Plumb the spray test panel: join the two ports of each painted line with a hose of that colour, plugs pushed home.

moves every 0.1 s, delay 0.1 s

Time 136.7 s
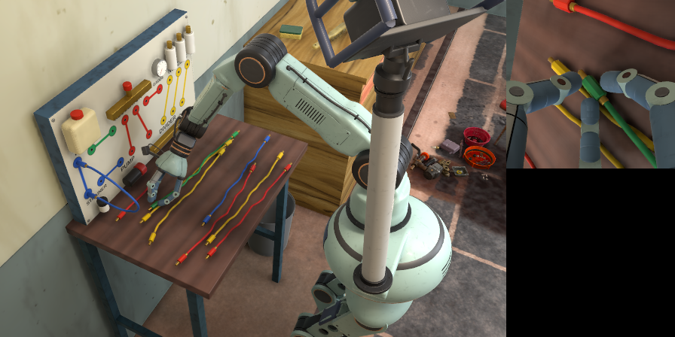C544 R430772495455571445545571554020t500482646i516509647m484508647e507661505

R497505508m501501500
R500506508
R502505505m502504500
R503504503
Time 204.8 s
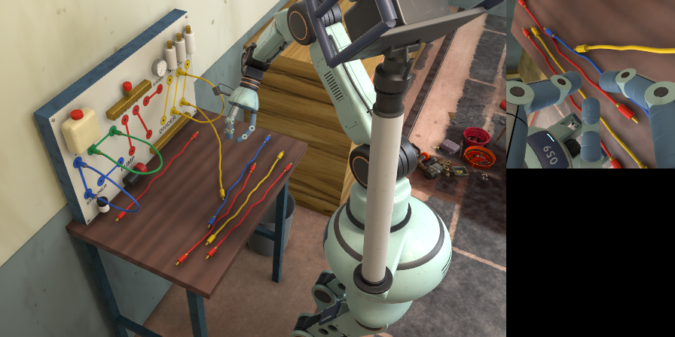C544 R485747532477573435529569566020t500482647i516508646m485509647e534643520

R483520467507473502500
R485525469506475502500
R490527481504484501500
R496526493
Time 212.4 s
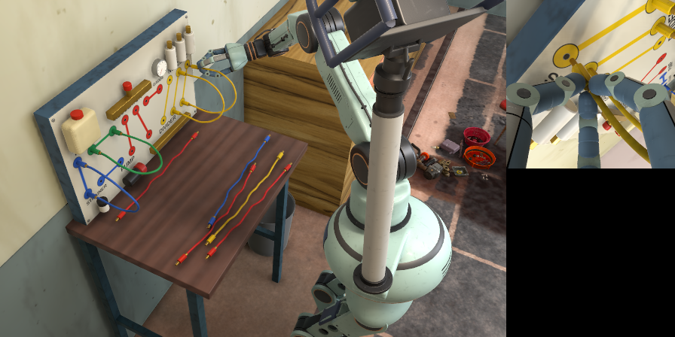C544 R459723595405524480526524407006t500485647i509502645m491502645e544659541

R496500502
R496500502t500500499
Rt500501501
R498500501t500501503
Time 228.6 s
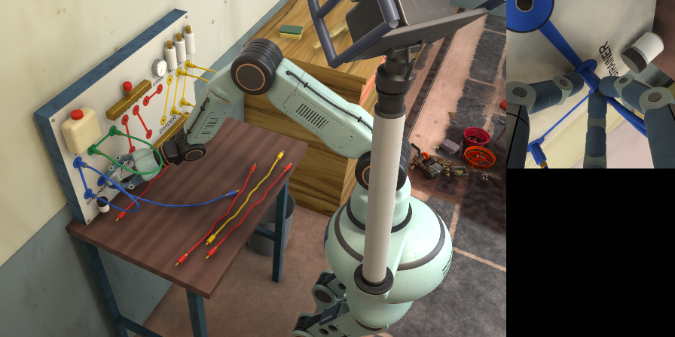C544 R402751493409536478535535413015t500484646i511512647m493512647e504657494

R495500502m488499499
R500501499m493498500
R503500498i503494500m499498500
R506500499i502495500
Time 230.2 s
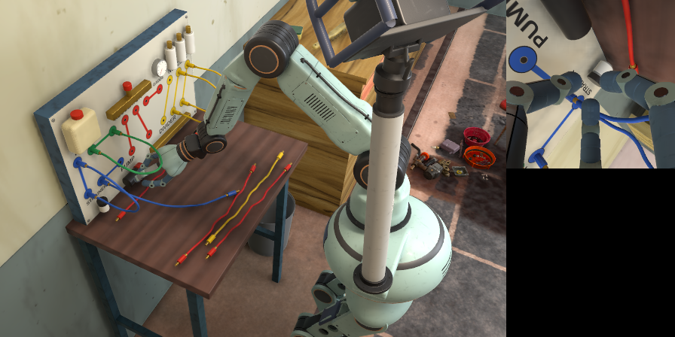C544 R426760503425566495523518404020t500482646i516509647m484509646e513644493

R523510507498517476500
R524507504499518476500
R525505502501519477500
R527503500503521477500
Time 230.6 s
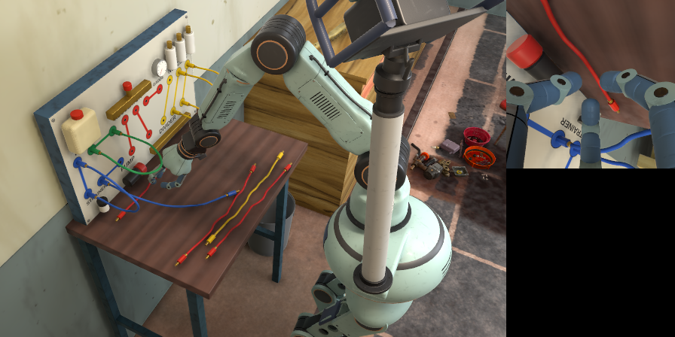C544 R436764506448585509505514401020t500482646i516509647m484509646e516639488

R530502496505523478500
R530500494508524480500
R529499491510524481500
R528499490511524481500
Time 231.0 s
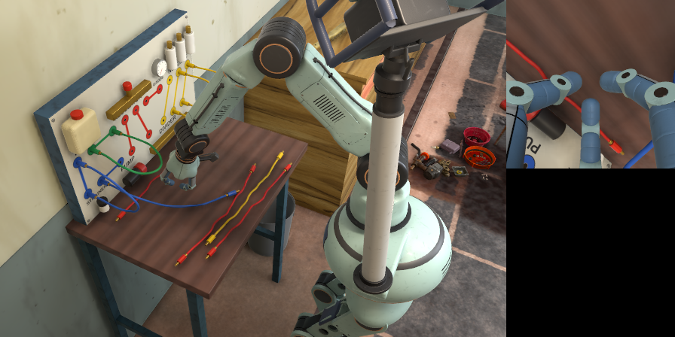C544 R451764504482593531477526406020t500482646i516509647m484509646e515638480

R527497489512524482500
R527495488513524482500
R527492487514524483500
R526490487514524483500
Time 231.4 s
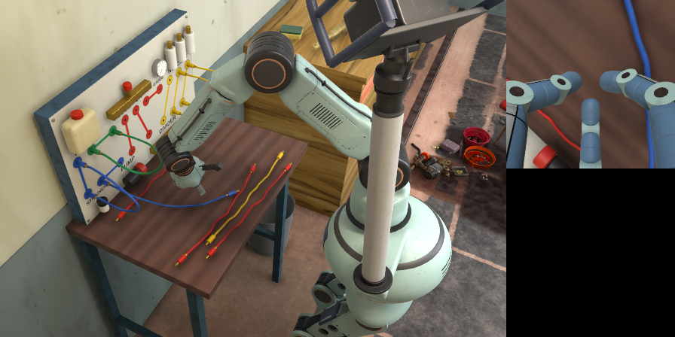C544 R464762500520585548456552426020t500482646i516509647m484509646e509643472

R526493487514524483500
R525500488513523483500
R517512491509516488500
R507522495505508494500
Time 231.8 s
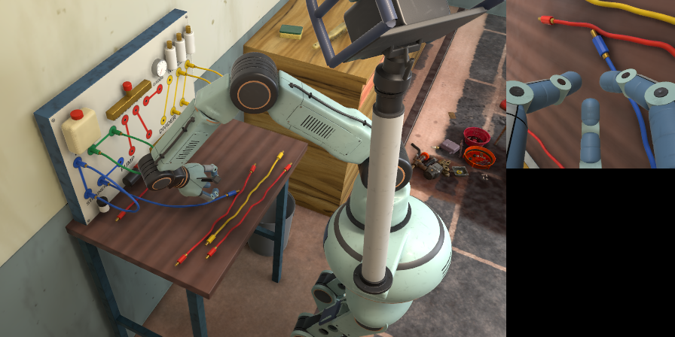C544 R475761496552569551451573452020t500482646i516509647m484509646e501654469

R503520499
R500513500500500500500
R499506500
hold
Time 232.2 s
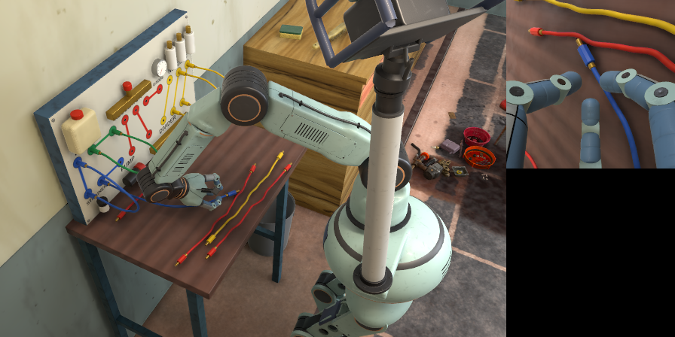C544 R475767496554567551451574455020t500482646i516509647m484509646e498659469

hold
hold
R502501502
R505503505
R509506508
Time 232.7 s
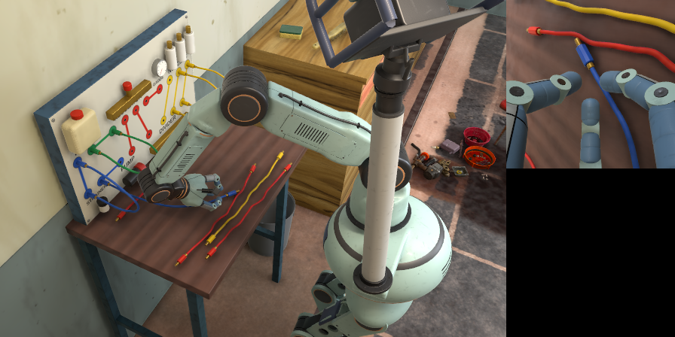C544 R477768497554567551451574454020t500482646i516509647m484509646e498659469

R511508511
R511509512
R510509510
R507509506
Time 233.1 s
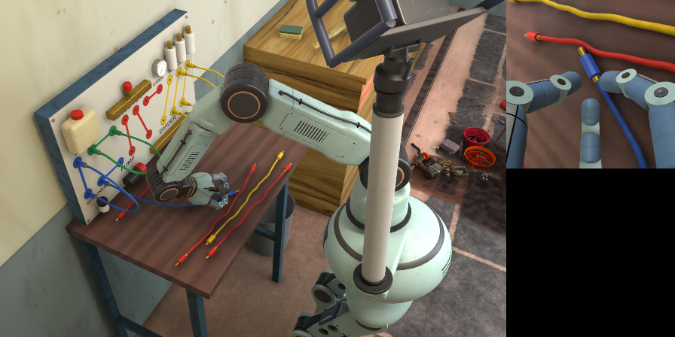C544 R481772501554567551451574454020t500482646i516509647m484509646e498659472

R504509503
R502507501
R501504501
R501503501
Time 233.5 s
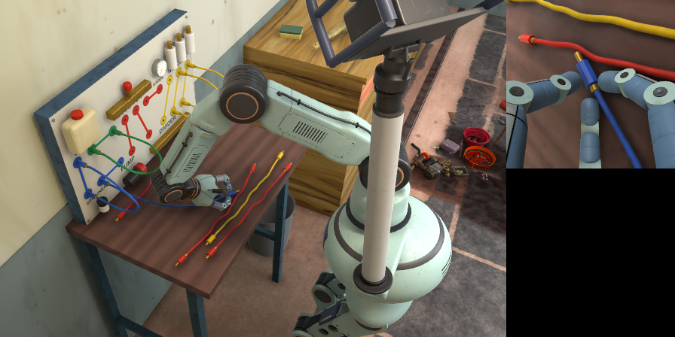C544 R482774502554567551451574454019t500482646i515507646m484508646e497661472

Rm501501501
Ri501503501m500502502
Ri501504501m500503502
Rt500502500i492497499m507498500
Ri490497497m511497497
Rm513498496
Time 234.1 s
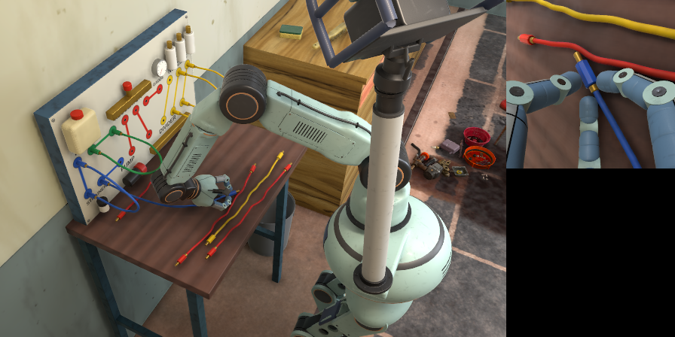C544 R482775502554567551451574454013t500483646i512505646m488505646e497661473

Ri494499498m514498493
Ri494499498m515497492
Rm513495493
Rm508496495
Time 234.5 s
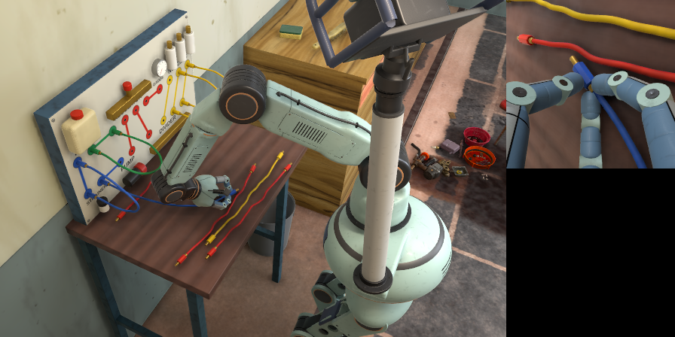C544 R482775502554567551451574454007t500484646i510504645m493504645e497661473

Ri492499497m507496496
Rm506497496
Ri492500498
Rm506498497
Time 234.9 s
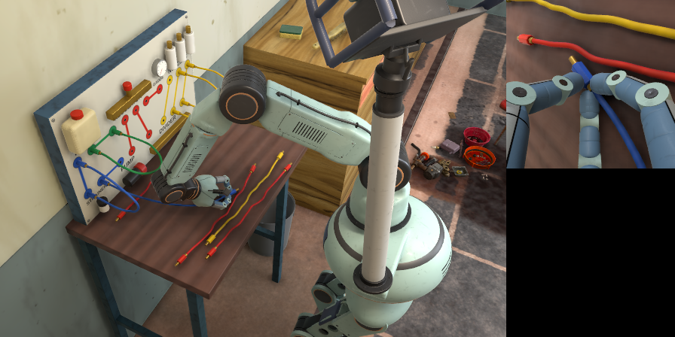C544 R482775502554567551451574454007t500484646i510502645m493503645e497661473

hold
hold
hold
hold
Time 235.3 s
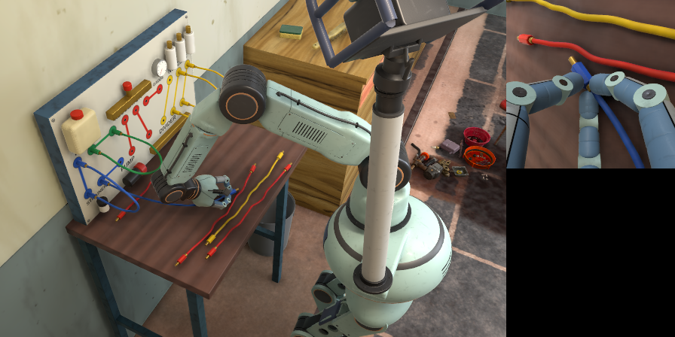C544 R482775502554567551451574454007t500484646i509502646m492503645e497661473

R500497499
R501494499
R501489500
R498484501499499500500
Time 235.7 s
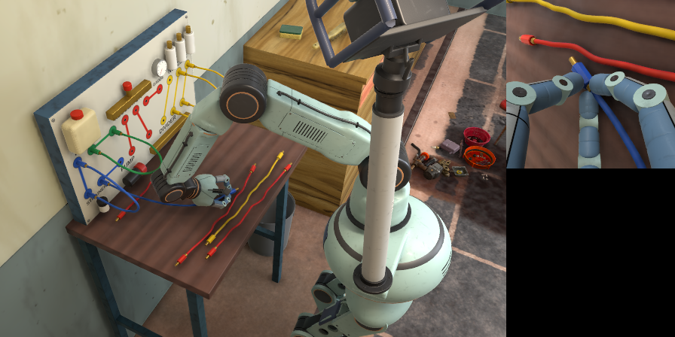C544 R482772502554567551451574454007t500484646i509502646m492503645e498659472

R489481505496491503500
R481481509493482506500
R475485511491477507500
R472490512490476508500
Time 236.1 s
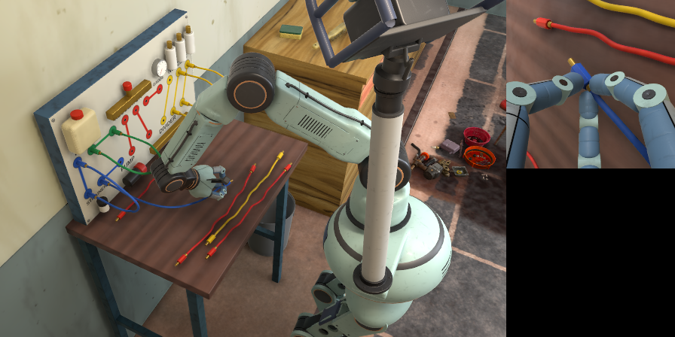C544 R475765505538575554458566438007t500484646i509502646m492503645e504649473

R470494513490475508500
R471495513490474508500
R471494512490474509500
R472492511490474509500
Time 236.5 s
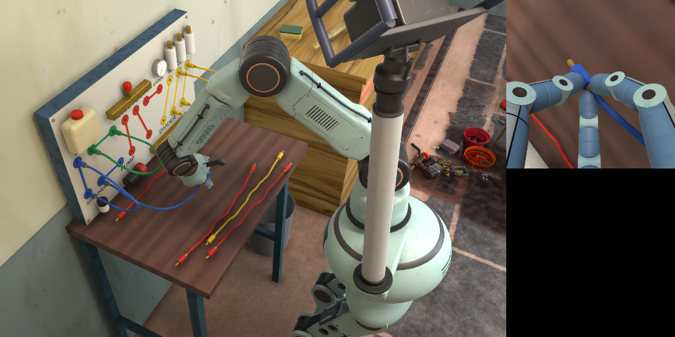C544 R461763510508586550480551416007t500484646i509502646m492503645e511642477

R473490511491475509500
R474488510491475510500
R475486509492475511500
R477486508493475511500
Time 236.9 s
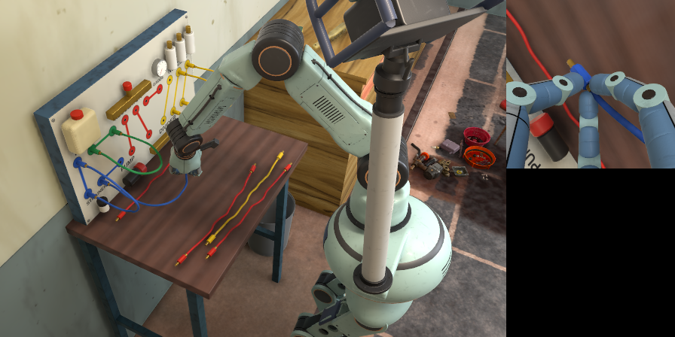C544 R450759514482591538504539408007t500484646i509502646m492503645e518636482

R479487505495476512500
R482490502496478513500
R483492499499479514500
R483494497502478517500
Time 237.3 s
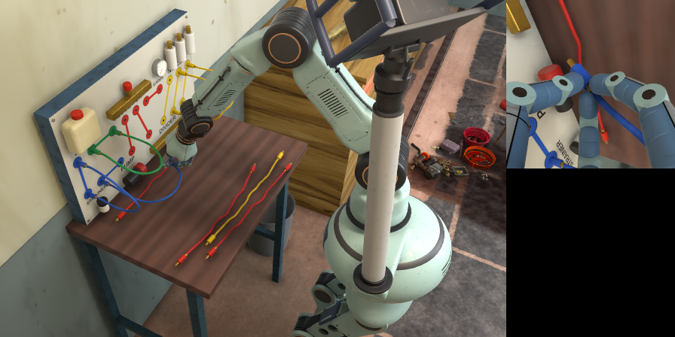C544 R439753515453586519531536412007t500484646i509502646m492503645e523633487

R485498490503479518500
R487501487506482519500
R486502486509483520500
R481502483512483523500
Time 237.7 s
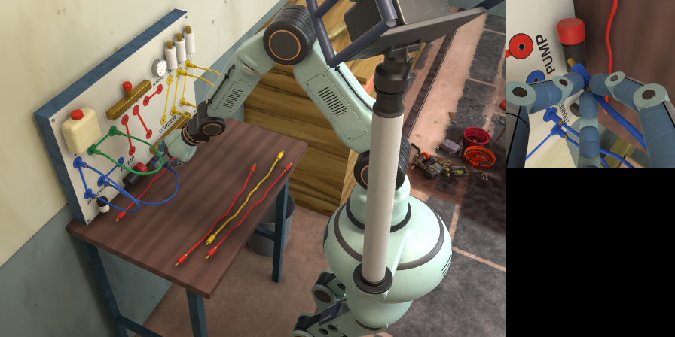C544 R432752509427568508542553427007t500484646i509502646m492503645e521636490

R475503482513485523500
R472502493510491516500
R473500504505496508500
R481499508
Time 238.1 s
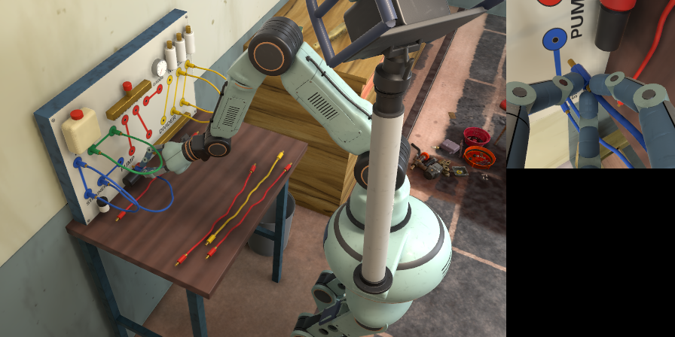C544 R422753505413549504537572441007t500484646i509502646m492503645e513644492

R491500506
R497500502
hold
hold
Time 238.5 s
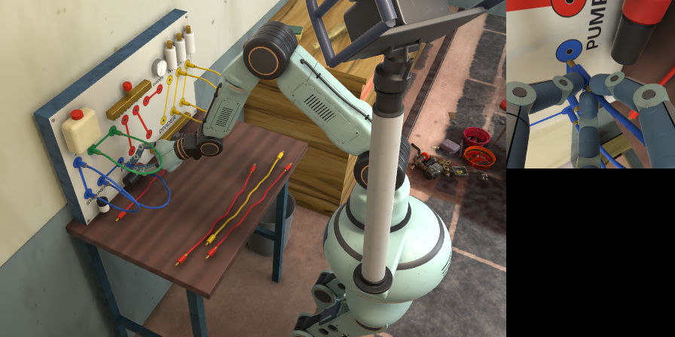C544 R418753507412548504537572442007t500484646i509502646m492503645e512646493

hold
R499501501500502499500
R497502503499503498500
R496501503499502498500
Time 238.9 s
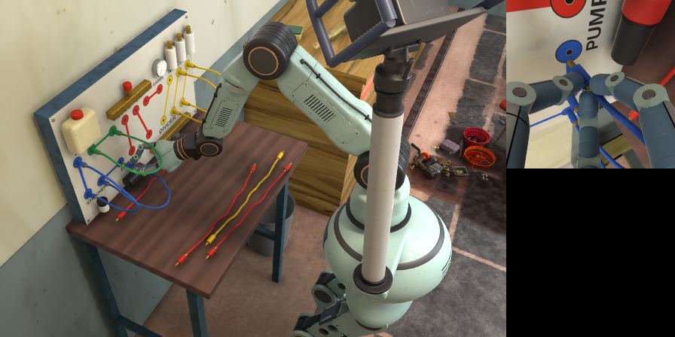C544 R418753508413549505537572441007t500484646i509502646m492503645e511646492

R495501503499501498500
R495500503
R495500502
R496500502
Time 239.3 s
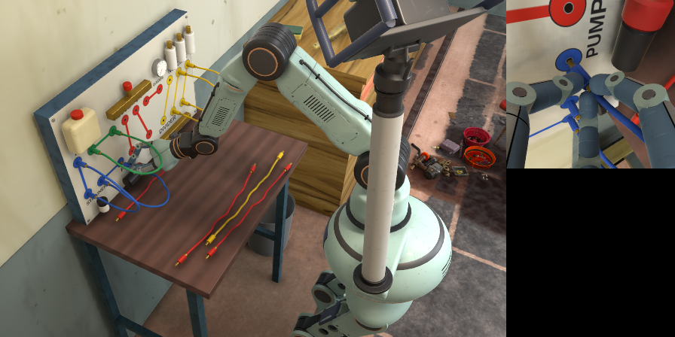C544 R415753509414551506537570439007t500484646i509502646m492503645e511646492

R497500501
hold
hold
R497499501
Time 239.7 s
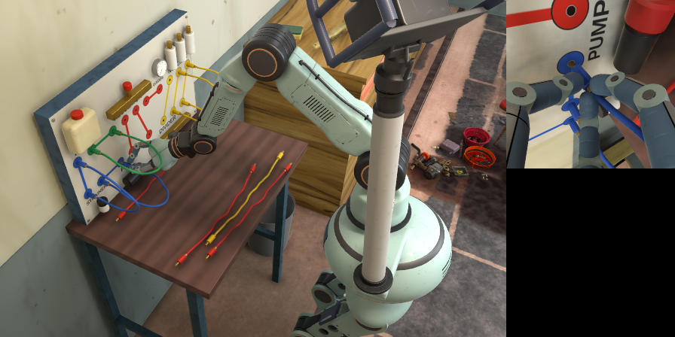C544 R415753509414551506537570439007t500484646i509503646m492503645e511647492

R495498501
R494497502
R493496504i493498497m512495493
R492497505i492498497m514494491
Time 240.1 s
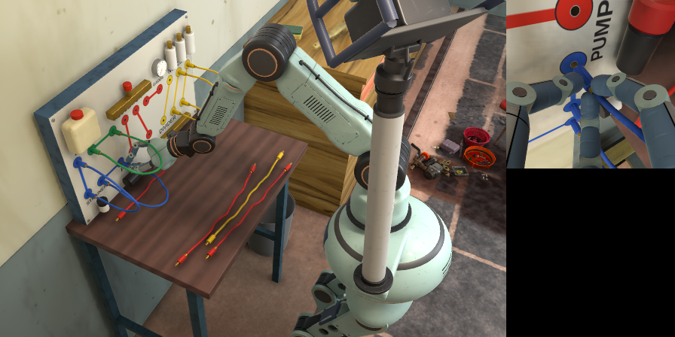C544 R414752510414551506538570439007t500484646i509504646m492504645e511647492

R492499504m512494493
R490499504m513493491
R489498505i491497497
R489498505m512491492
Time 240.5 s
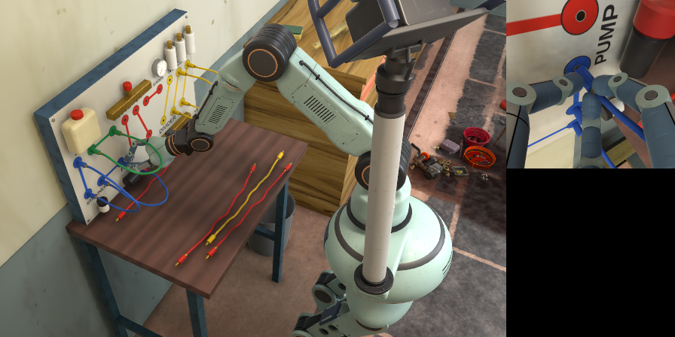C544 R413752510415552506538570439008t500484646i509506646m493506645e511647493

R489499505m511490492
Rm511489491
Rm510488492
hold
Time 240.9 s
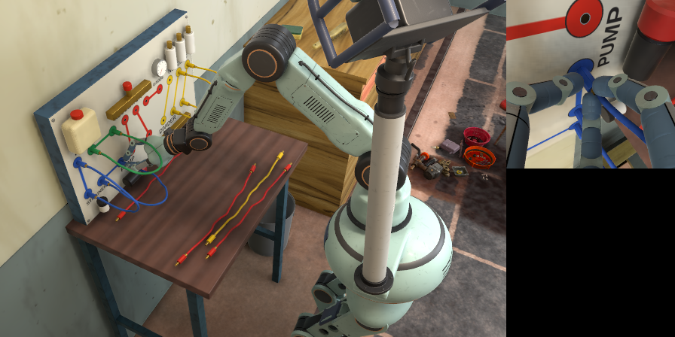C544 R412752511415552506538570439008t500484646i508506646m492505645e510647493

hold
R493499503t500498500i509504501m491504502
Ri510504501m490505502
R496500502i511504501m489505502
R501502499i509502501m496502501
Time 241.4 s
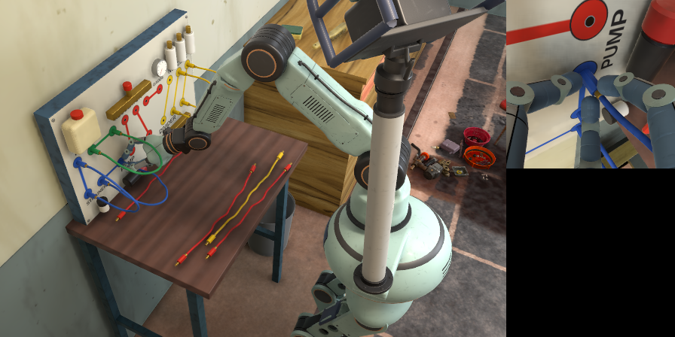C544 R411752511414551506538570439021t500482646i516509646m483509647e510648493

R505500498i503500500m501500500
R506499498i498499500
R507498499i496499500m502499500
R507496499i497499500
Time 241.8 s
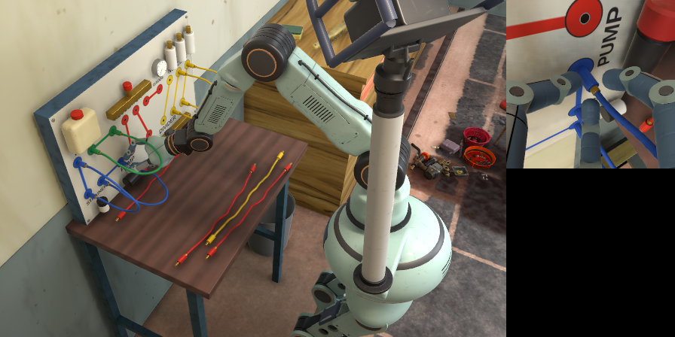C544 R413752511414551506537570439021t500482646i517510646m484509647e511646493

R509494499500501500500
R511493499
R514491498
R519491497500499500500
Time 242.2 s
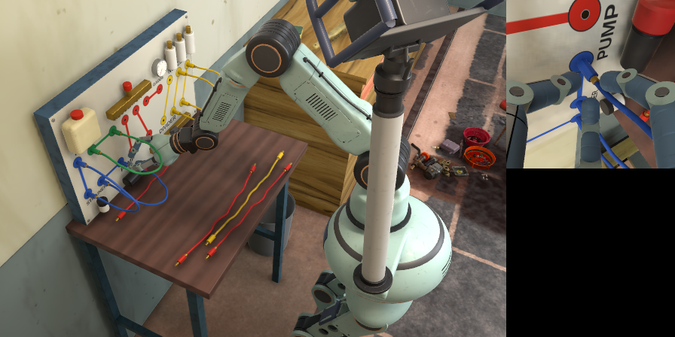C544 R418749510414551507537570439020t500482646i516509646m484509647e514642492

R528492495502495499500
R535495492505489499500
R539497485509482498500
R539501480511476497500
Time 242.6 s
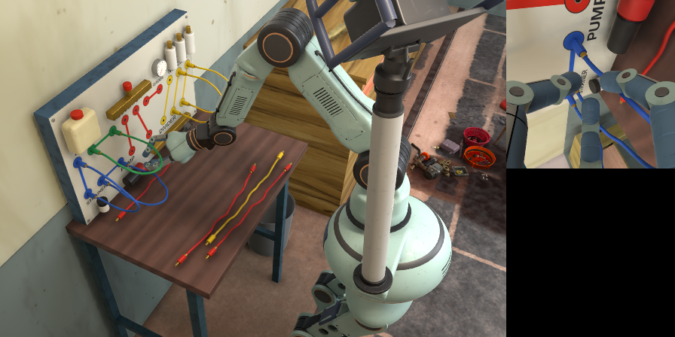C544 R432746506415552497546574451020t500482646i516509646m485509647e522636493

R535505475511473497500
R530509472511471497500
R524508469511471497500
R520507467511471497500
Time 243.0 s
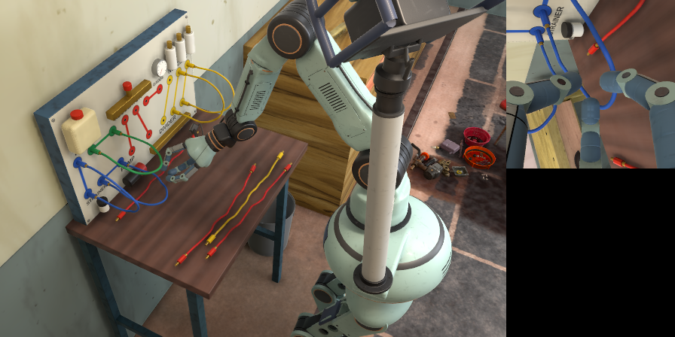C544 R446749494423557473562577487020t500482646i516509646m485509647e526633495

R517505466511472497500
R516505466511472497500
R516505465511471497500
R515504464511471497500
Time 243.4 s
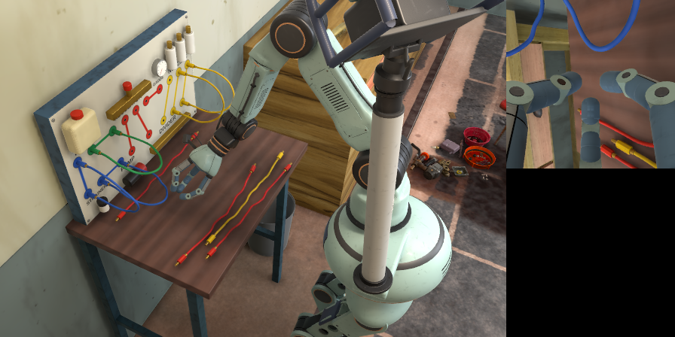C544 R454751479440566455562574526020t500482646i516509646m485509647e527632492

R514505464511472498500
R514507464510472498500
R514512464510472498500
R512518467510475498500
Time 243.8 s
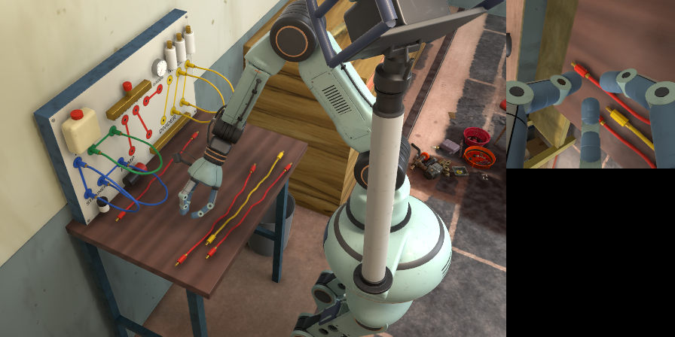C544 R462755463463575446546566560020t500482646i516509646m485509647e525631486

R506523475506484499500
R500525486502493500500
R498520495
R499512499500501500500
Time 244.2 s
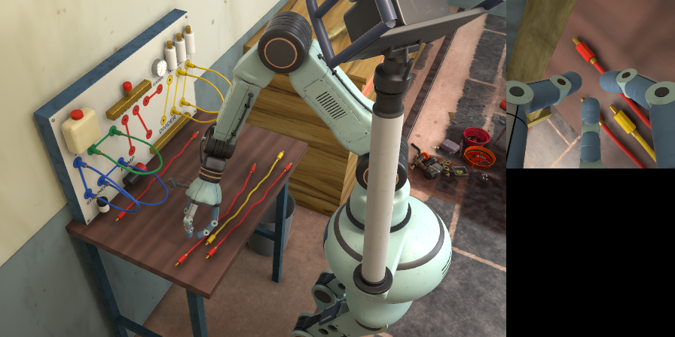C544 R463765456472579445536562570020t500482646i516509646m485509647e518637484

R500504500
hold
R500500500
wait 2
R498502497
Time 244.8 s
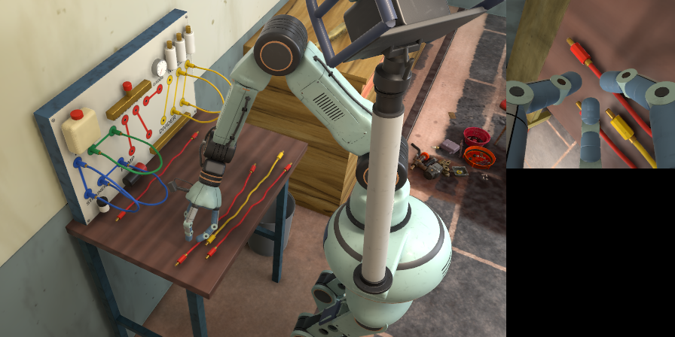C544 R463766456471579446537562570020t500482646i516509646m485509647e517637484

R497505494500499500500
R495508490
R494511487500498500500
R493512486500498500500
